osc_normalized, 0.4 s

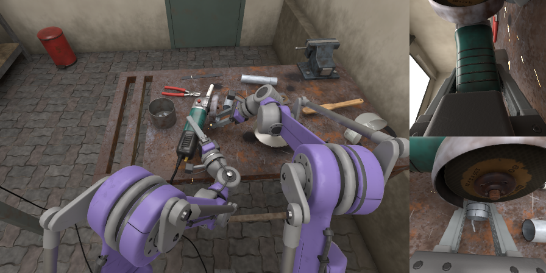R 581 -85 19, 27 65 -71, 94 -34 4, 35. L 511 13 83, 91 42 0, 0 0 -100, 60. Camera 33 -5 665, 59 -4 -80, -7 -100 0

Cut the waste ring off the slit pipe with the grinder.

[0.000, 0.000, 0.000, 0.000, 0.000, 0.000, 0.37, -0.003, 0.003, 0.003, 0.002, 0.008, -0.033, -0.26]
